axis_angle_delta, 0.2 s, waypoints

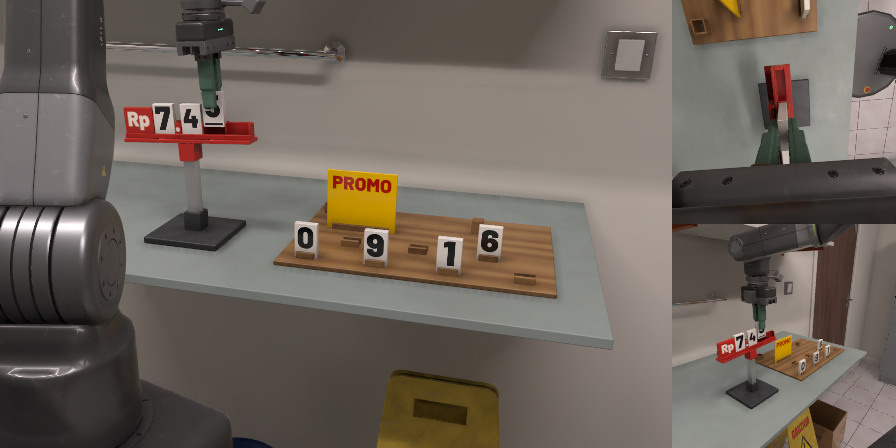R 524 198 234, 2 -5 -100, -96 -27 0, 9. Camera -308 -535 419, 81 49 -34, 52 -85 2

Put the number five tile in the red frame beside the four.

position: 0.1 -0.1 -1.6; rotation: 0.45 0.52 0.72 0.5; gripper: 0.0
